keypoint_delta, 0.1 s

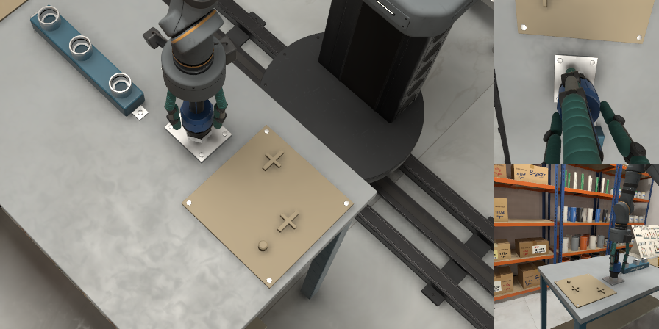R -48 1316 626, 0 100 0, 5 0 -100, 67. Camera 1404, 3 93 37, 100 -3 0

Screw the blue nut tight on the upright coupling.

R500500500489500483511500516
